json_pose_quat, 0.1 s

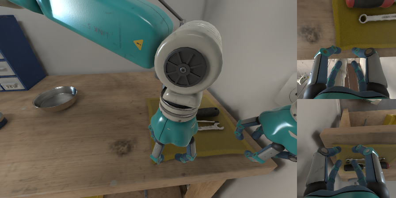R 374 -197 64, 29 7 -95, 50 84 22, 39, tips 0 -26 123, 26 0 123, 0 26 123, -26 0 123. L 332 -1 60, 7 3 -100, 85 -53 5, 39, tips 0 26 123, 27 0 123, 0 -26 123, -27 0 123. Base. Camera 162 15 318, 80 14 -59, 17 -99 0
{"right": {"position": [0.374, -0.197, 0.064], "rotation": [0.132, 0.273, 0.950, 0.075], "gripper": 0.039, "thumb": [0.000, -0.026, 0.123], "index": [0.026, 0.000, 0.123], "middle": [0.000, 0.026, 0.123], "ring": [-0.026, 0.000, 0.123]}, "left": {"position": [0.332, -0.001, 0.060], "rotation": [0.005, 0.874, 0.484, 0.039], "gripper": 0.039, "thumb": [0.000, 0.026, 0.123], "index": [0.027, 0.000, 0.123], "middle": [0.000, -0.026, 0.123], "ring": [-0.027, 0.000, 0.123]}, "base": [0.000, 0.000, 0.000]}

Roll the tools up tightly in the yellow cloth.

{"right": {"position": [0.374, -0.197, 0.063], "gripper": 0.040, "thumb": [0.000, -0.027, 0.123], "index": [0.027, 0.000, 0.123], "middle": [0.000, 0.027, 0.123], "ring": [-0.027, 0.000, 0.123]}, "left": {"position": [0.332, -0.002, 0.059]}, "base": [0.000, 0.000, 0.001]}
